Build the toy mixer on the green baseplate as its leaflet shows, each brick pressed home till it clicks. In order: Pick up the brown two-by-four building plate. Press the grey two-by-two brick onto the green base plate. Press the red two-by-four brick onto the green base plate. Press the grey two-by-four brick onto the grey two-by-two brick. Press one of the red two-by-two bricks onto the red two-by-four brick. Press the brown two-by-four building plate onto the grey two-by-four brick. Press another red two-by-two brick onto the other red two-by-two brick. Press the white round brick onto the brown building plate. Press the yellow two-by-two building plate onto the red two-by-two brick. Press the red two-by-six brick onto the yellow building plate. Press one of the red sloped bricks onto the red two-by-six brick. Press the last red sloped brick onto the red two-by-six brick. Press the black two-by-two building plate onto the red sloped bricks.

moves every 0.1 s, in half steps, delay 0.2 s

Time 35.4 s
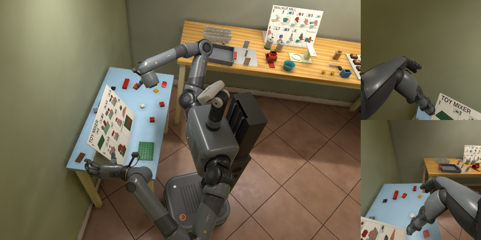C552 R463746508452584526547500588096t517487622i529606624m506607625r482607621e543699525 L429749383446539575584520551096t517513622i529394624m506393625r482393621e532765298

hold
R500496500 L500496500
R500488500e500490500 L500488500e500488500
R500478500e500476500 L500478500e500478500
R500468500e500464500 L500468500e500466500
R500460500e500460500 L502458499e500460500
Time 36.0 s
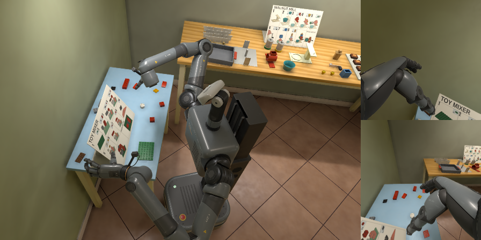C552 R463744508452584526547500588096t517487622i529606624m506607625r482607621e543698525 L429747383446539575584520551096t517513622i529394624m506393625r482393621e532764297

R500450500e503458500 L502448499e497454500
R502450499e503460500 L501450502e497454500
R500456500e500460500 L500458500e498458501
R500460500e500460500 L500462500e500460500
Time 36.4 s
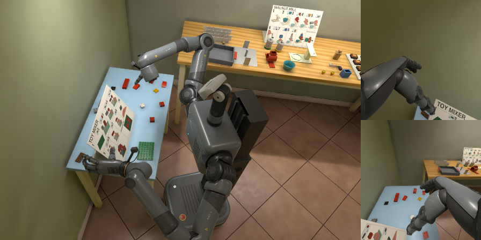C552 R463735508452584526547500588096t517487622i529606624m506607625r482607621e543690525 L429737383446539575584520551096t517513622i529394624m506393625r482393621e532756297

R500460500e500460500 L500460500e500460500
R500460500e500460500 L500460500e500460500
R501460502e500460500 L500458500e500460500
R501460502e500460500 L500460500e500460500
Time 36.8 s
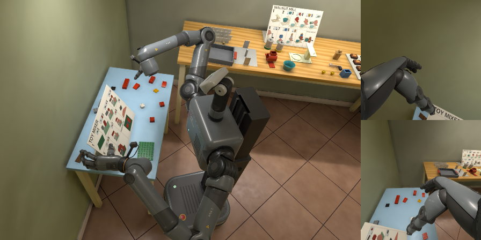C552 R463726508452584526547500588096t517487622i529606624m506607625r482607621e543682525 L429728383446539575584520551096t517513622i529394624m506393625r482393621e531747297

R500458500e500458500 L500460500e500460500
R500460500e500458500 L500462500e500460500
R500460500e500458500 L500460500e500460500
R500460500e500458500 L500458500e500460500
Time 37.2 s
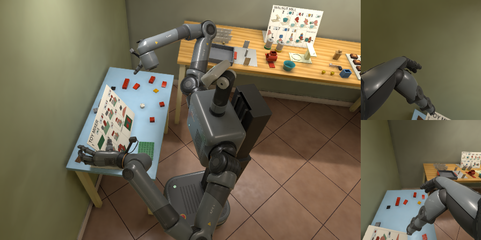C552 R463717508452584526547500588096t517487622i529606624m506607625r482607621e543673525 L429720383446539575584520551096t517513622i529394624m506393625r482393621e531738297

R500460500e500458500 L500458500e500458500
R500458500e500460500 L500458500e500458500
R500460500e500460500 L500460500e500460500
R502458499e500460500 L502460499e500460500
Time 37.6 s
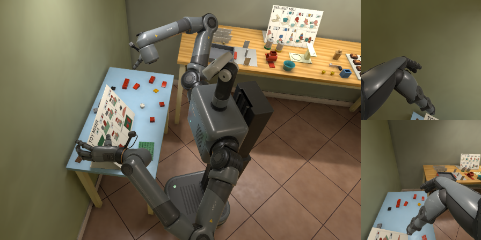C552 R463708508452584526547500588096t517487622i529606624m506607625r482607621e543664525 L429711383446539575584520551096t517513622i529394624m506393625r482393621e531729297

R502460499e500460500 L502460499e500460500
R500462500e500460500 L500462500e500460500
R500466500e498460501 L501466502e501462502
R500474500e498462501 L500474500e504468502
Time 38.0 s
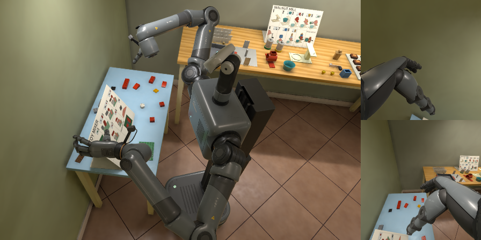C552 R463700508452584526547500588096t517487622i529606624m506607625r482607621e543655525 L429702383446539575584520551096t517513622i529394624m506393625r482393621e531721297

R500484500e498476501 L500484500e503480500
hold
hold
hold
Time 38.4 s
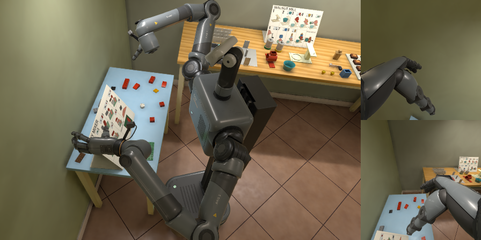C552 R463695508452584526547500588096t517487622i529606624m506607625r482607621e543648525 L429697383446539575584520551096t517513622i529394624m506393625r482393621e532714297

B500500497
B500500490
B499500480
R501500502 L500498503 B499500470
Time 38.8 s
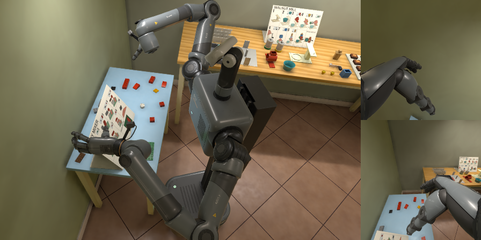C552 R463695509452584526548500588096t517487622i529606624m506607625r482607621e543648525 L429698383446539575584520550096t517513622i529394623m506393625r482393621e532714298

B499500461
R501500504 B499500454
L500500503 B498500447
B498500441
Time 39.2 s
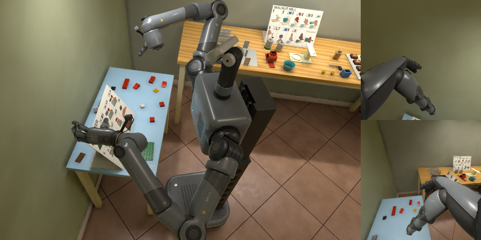C552 R473695518455584530556500583096t517487622i529606624m506607625r482607621e552648527 L426697397453539580588520542096t517513622i529394623m506393625r482393621e522714301

R503498500 B498500435
L501498502 B498500429
B498500425
R501500502 B498500421
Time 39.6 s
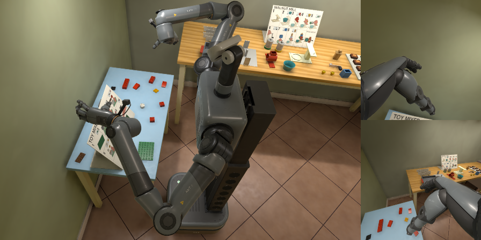C552 R493695533461584538570500572096t517487622i529606624m506607625r482607621e571648527 L425698422468539587595520526096t517513622i529394623m506393625r482393621e503714310

L501500502 B497500419
B497500416
B497500416
B498500416
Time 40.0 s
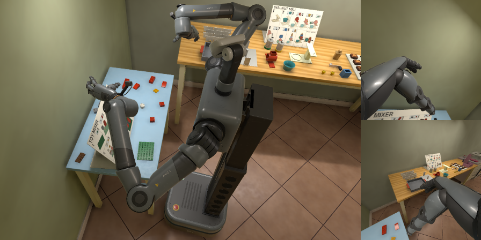C552 R522695547471584546584500554096t517487622i529606624m506607625r482607621e597648523 L430698455490539592598520503096t517513622i529394623m506393625r482393621e480714327

B498500417
B498500419
B497500423
B497500428
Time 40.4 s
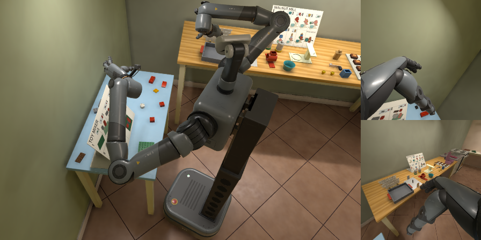C552 R556695554483584552595500531096t517487622i529606624m506607625r482607621e622648512 L444698488512539591596520479096t517513622i529394623m506393625r482393621e461714351

B498500432
L500498497 B498500438
B498500445
R497500500 B499500453
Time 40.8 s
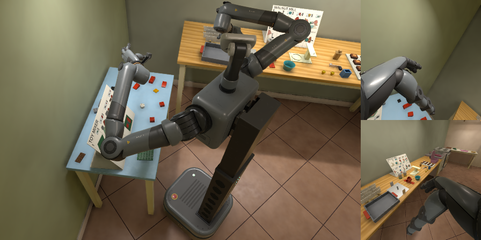C552 R586695553494584554599500510096t517487622i529606624m506607625r482607621e642648497 L463697511531539587589520459096t517513622i529394623m506393625r482393621e450714375

B499500460
B499500468
L497500497 B499500477
R499500498 B499500486
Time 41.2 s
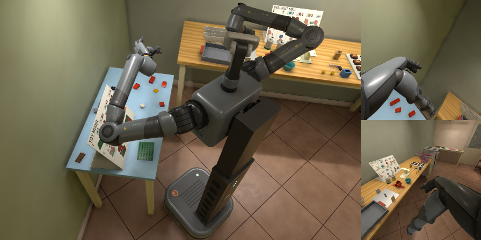C552 R604695549502584554600500497096t517487622i529606623m506607625r482607621e653648485 L476697525543539582583520447096t517513622i529394623m506393625r482393621e445714393

R497500500 B501500494
B510500494
B525500486
R494502508 B539499476
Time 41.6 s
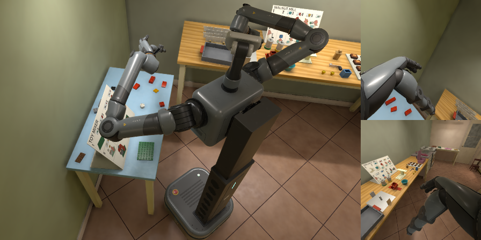C552 R609695547504584554600500493096t517487622i529606623m506607625r482607621e657648481 L480697528546538580580520444096t517513622i529394624m506393625r482393621e444714399

R492504515 B547499471
B547499473
B538499479
B522500487
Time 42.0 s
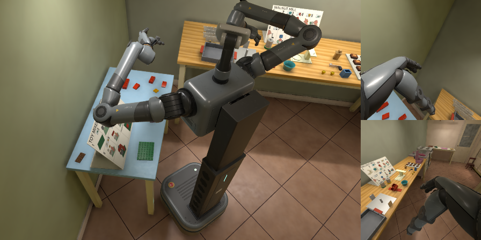C552 R607695558508584554599500486096t517487622i529606623m506607625r482607621e651648487 L477698548551539577576520439096t517513622i529394623m506393625r482393621e434714418

hold
R509494480 L509490480
hold
hold
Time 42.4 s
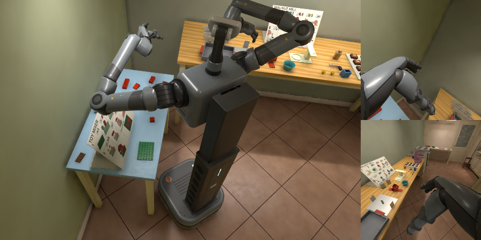C552 R606695564510584553598500482096t517487622i529606623m506607625r482607621e648648493 L477698558554539575574520436096t517513622i529394623m506393625r482393621e428714433

L493506511
hold
hold
hold
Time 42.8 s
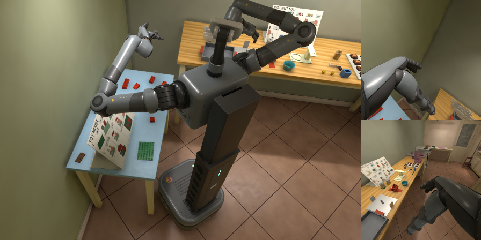C552 R606695563509584554599500483096t517487622i529606623m506607625r482607621e648648492 L477698557554539575574520436096t517513622i529394623m506393625r482393621e428714432

hold
hold
Lm500501500
Lm500515500r501508501
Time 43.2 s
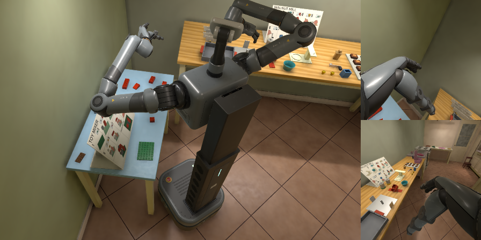C552 R607695562509584554598500483096t517487622i529606623m506607625r482607621e648648493 L477697556554538575574520436096t517513622i529394623m506393625r482393621e428714432

Lm500547486r503537497
Li500501500m500554466r505562472
Lm500541455r504554453
Lm500517466r501526453
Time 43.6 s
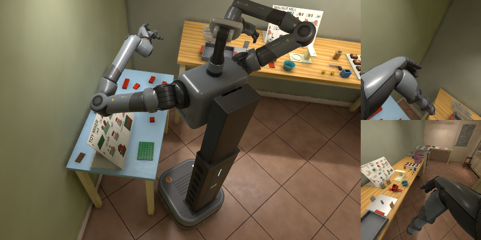C552 R607695563509584554598500483096t517487622i529606623m506607625r482607621e648648493 L477698557554539575574520436085t517513622i529394624m506428618r484420621e428714432

hold
Lm500501494
Lr500500496
Lr500500498
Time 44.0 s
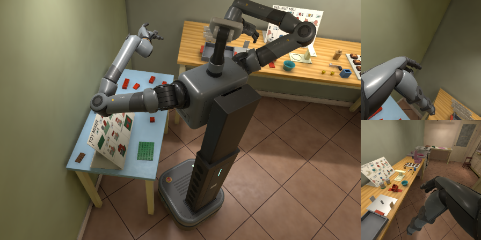C552 R607695563509584554598500483096t517487622i529606623m506607625r482607621e648648493 L477697557554539575574520436071t517513622i529395624m506456576r487460569e428714432

L497502497499500493500
L495504497497498481500
L489508493496496467500
L485510489493494454500
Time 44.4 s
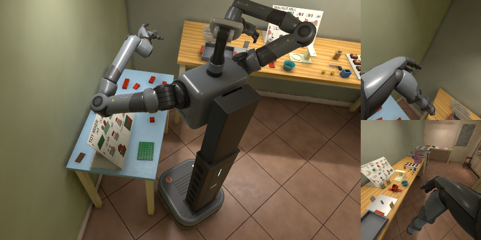C552 R607695563509584554598500483096t517487622i529606623m506607625r482607621e648648493 L477698556555537575575517436071t517513622i529395624m506456575r487460567e428714431

L480512485491492440500e508524475
L472514482490490425500e510526468
L462516477489486415500e515534462
L454518473487482404500e521538459
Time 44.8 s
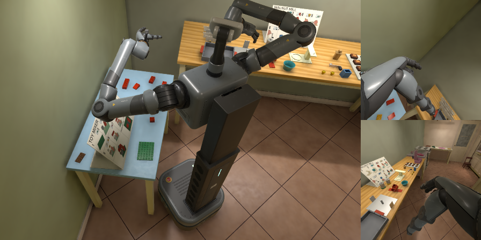C552 R607695563509584554598500483096t517487622i529606623m506607625r482607621e648648493 L473699554562518576578484440071t517513622i529395624m506456575r487460567e429719428

L443522469487480394500e526540453
L430526462488476385500e529540442
L418532454487470378500e533538436
L410536445487466372500e537534432
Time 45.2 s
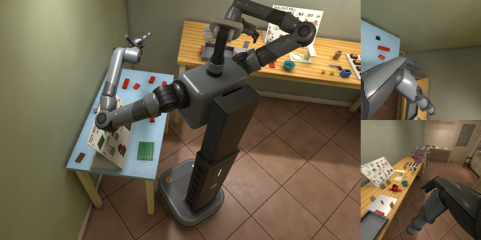C552 R607695563509584554598500483096t517487622i529606623m506607625r482607621e648648492 L462702548551482584551427454071t517513622i529395624m506456575r487460567e434727419

L402542436488464367500e544532427
L398548424490462363500e549526425
L394554414493458360500e554520421
L397558401496456360500e557512419
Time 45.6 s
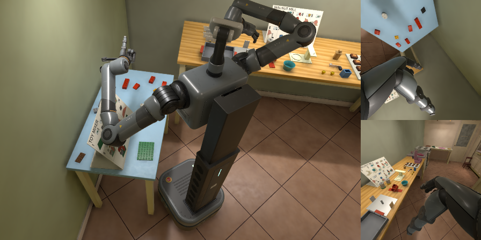C552 R607695563509584554598500483096t517487622i529606623m506607625r482607621e648648492 L440710536498465594475410465071t517513622i529395624m506456575r487460567e442734404

L401558390498454364500e560506419
L406554381502452368500e562498422
L412548373507452371500e562490425
L421540368513452378500e562482428
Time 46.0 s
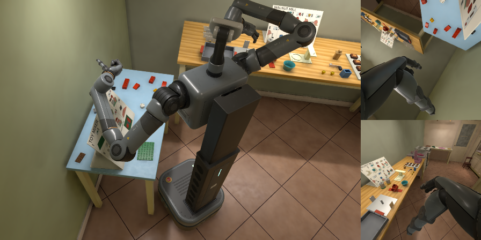C552 R607695563509584554598500483096t517487622i529606623m506607625r482607621e648648493 L416723513446499584420468449071t517513622i529395624m506456575r487460567e454737387

L430530366516452385500e561476433
L437520368519454395500e561470439
L445512371523456406500
L452504376525458414500
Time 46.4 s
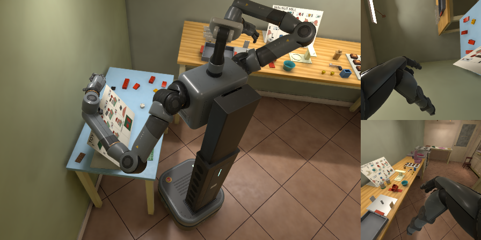C552 R607695563509584554598500483096t517487622i529606623m506607625r482607621e648648493 L399733484441546566448540425071t517513622i529395624m506456575r487460567e467733371

L458496384525462424500
L465490396524466435500
L473486411522470448500
L478486424519474458500
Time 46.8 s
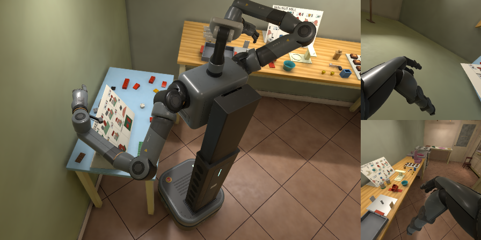C552 R607695563509584554598500483096t517487622i529606623m506607625r482607621e648648493 L390734457458567562505570428071t517513622i529395624m506456575r487460567e478726361

L483486439517480467500
L488488455512486477500
L493492472507490486500
L495496488503496495500
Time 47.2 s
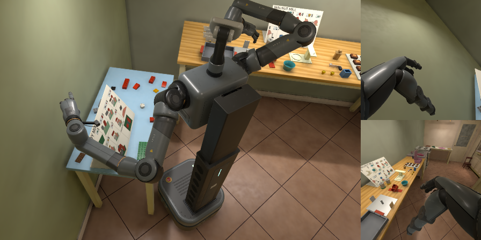C552 R607695563509584554598500483096t517487622i529606623m506607625r482607621e648648493 L386731442467569565538572442071t517513622i529395624m506456575r487460567e485720356

hold
L501500502500500500500
hold
L500500500i500501501
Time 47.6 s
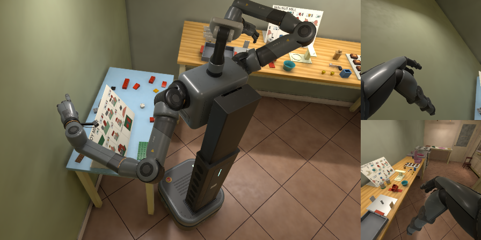C552 R607695563509584554598500483096t517487622i529606623m506607625r482607621e648648493 L385730440469569566542572445071t517513622i529395624m506456575r487460567e486718355

L495508488502498496500t500494502i499511502
L491524471504496489500t500489502i498516500
L486544449506494479500t500488501i499513498
L481562430510490471500t500489499i499510492
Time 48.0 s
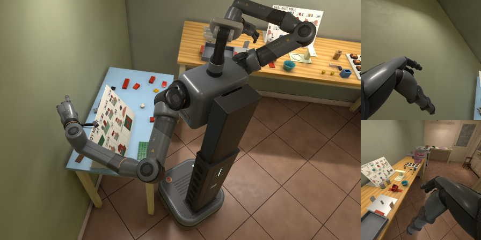C552 R607695563509584554598500483096t517487622i529606623m506607625r482607621e648648493 L385731438470569566545571446064t517510623i528402625m506456575r487460567e487718355

L477576423509488467500t500490494i499511486
L478582427506490466500t500488487i499510487
L479584434505490465500t500489485i500503493
L480588441501488463500t500493494i500501499
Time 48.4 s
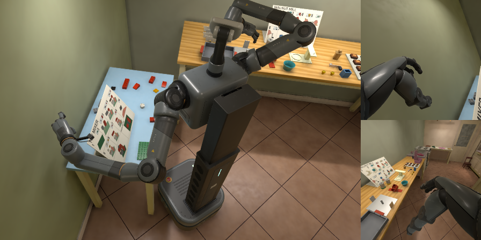C552 R607695563509584554598500483096t517487622i529606623m506607625r482607621e648648493 L381745423480570569563563454039t517494621i527420614m506456575r487460567e488718355

L482592447498488463500t500494501i499508497m500501498r500500498
L484592453496490464500t500500499i500499500m500501500r500499500
L485594460493490464500t500496496i500504498m500500499r500500499
L487596469491490464500t500501496i500496501m500500501r500500501
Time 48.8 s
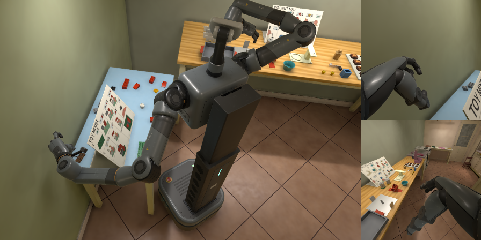C552 R607695563509584554598500483096t517487622i529606623m506607625r482607621e648648493 L378765411494573568581544461025t517483612i526427608m506456574r487460566e482717355

L489598478489490465500
L492602484485490466500
L492602494483490467500i500499500
L494604502482490469500
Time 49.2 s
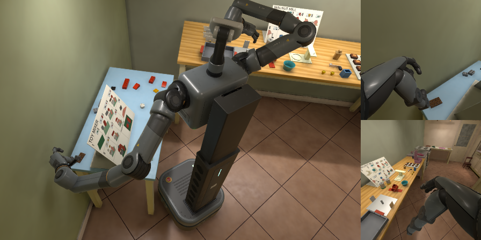C552 R607695563509584554598500483096t517487622i529606623m506607625r482607621e648648492 L376786405510576564592518465027t517483608i527423609m506457575r487460566e472717359

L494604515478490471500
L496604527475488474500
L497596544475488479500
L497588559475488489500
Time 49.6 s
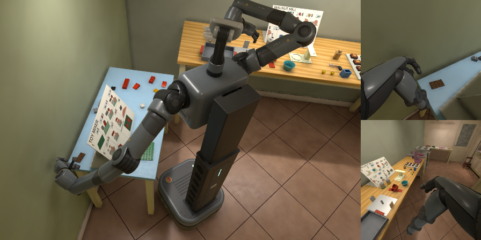C552 R607695563509584554598500483096t517487622i529606623m506607625r482607621e648648492 L375809406524580555595492471028t517484608i527423609m506457575r487460567e461721368

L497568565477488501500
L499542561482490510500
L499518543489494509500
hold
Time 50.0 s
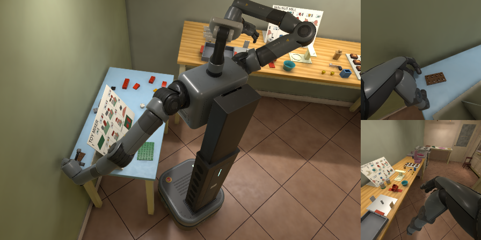C552 R607695563509584554598500483096t517487622i529606623m506607625r482607621e648648492 L374826418524587543597482482028t517484608i527423609m506456575r487460567e454727377

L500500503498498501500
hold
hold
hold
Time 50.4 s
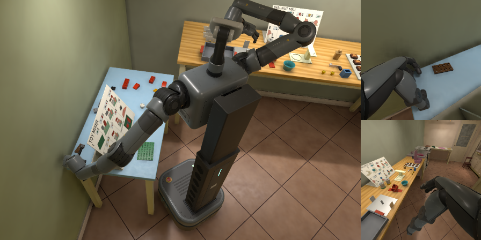C552 R607695563509584554598500483096t517487622i529606623m506607625r482607621e648648493 L374828422520589541598485485028t517484608i527423609m506457575r487460567e454727378

L501500502501502502500
L502500514500510503500
L502502530498518507500
L500502550499526511500e500524518
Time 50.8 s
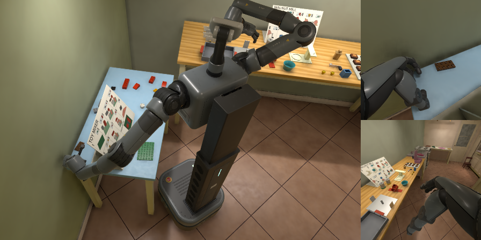C552 R607695563509584554598500483096t517487622i529606623m506607625r482607621e648648493 L374828422520589541598485484028t517484608i527423609m506457575r487460567e454727377

L502504561499532514500e501530526
L502504561499532514500
L502502556499528511500
L501504536499518508500
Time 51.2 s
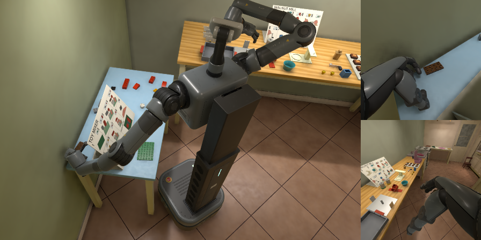C552 R607695563509584554598500483096t517487622i529606623m506607625r482607621e648648493 L374828433520591536593493464028t517484608i527423609m506457575r487460567e453731381

L501508517498510504500
L501510504
L500508500
L500506500
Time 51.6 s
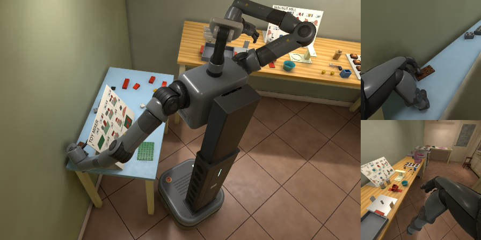C552 R607695563509584554598500483096t517487622i529606623m506607625r482607621e648648493 L374830439520593532588498453028t517484608i527423609m506457575r487460567e452735386

L500504500
hold
hold
L501504492502500499500
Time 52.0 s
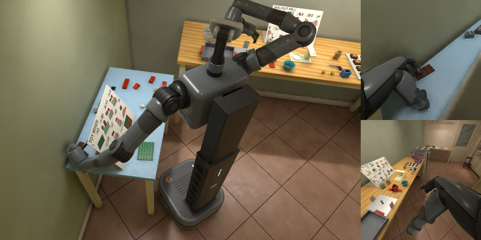C552 R607695563509584554598500483096t517487622i529606623m506607625r482607621e648648493 L374831439520593533589498454028t517484608i527423609m506457575r487460567e452736387

L502506483
L503504469503500497500
L504504455505500496500
L508504444503500495500i500500501
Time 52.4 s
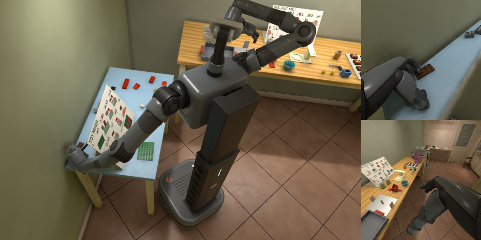C552 R607695563509584554598500483096t517487622i529606623m506607625r482607621e648648493 L375831437520592534588498453028t517484608i527423609m506457575r487460567e453736387

L514504439505500493500
L517502436506500495500
L518504438506500495500
L517504449503500495500
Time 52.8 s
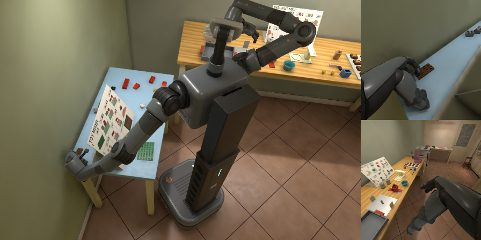C552 R607695563509584554598500483096t517487622i529606623m506607625r482607621e648648493 L377831426523590537588497453028t517484608i527423609m506457575r487460567e455736385

L515502459502500496500
L509494477
L502486493500498497500
L494488505503488495500
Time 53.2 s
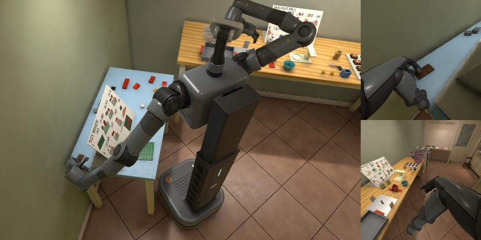C552 R607695563509584554598500483096t517487622i529606623m506607625r482607621e648648493 L380831416525588540588496453028t517484608i527423609m506457575r487460567e457737383

L489496515507478489500
L485502520504472489500
L481502524501470492500
L482502523495470494500
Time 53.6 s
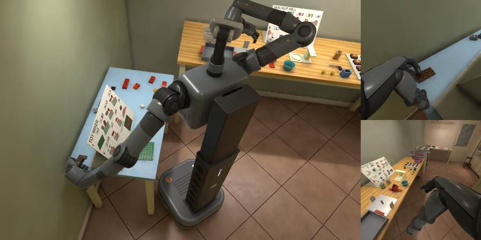C552 R607695563509584554598500483096t517487622i529606623m506607625r482607621e648648493 L379829418525585545593492463028t517484608i527423609m506457575r487460567e458735380

L485502520492472496500
L492500512493484498500
hold
hold
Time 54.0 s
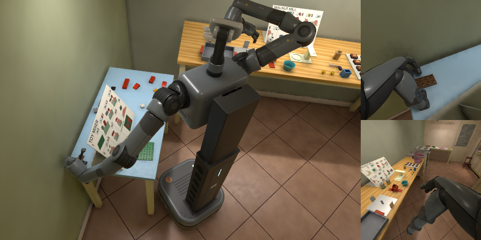C552 R607695563509584554598500483096t517487622i529606623m506607625r482607621e648648493 L375830422519586547598487483028t517484608i527423609m506457575r487460567e457733379

hold
L501506510495488507500t500497500i500501500
L500512518489478512500t500495500i500504500
L502512514492484509500i500505500
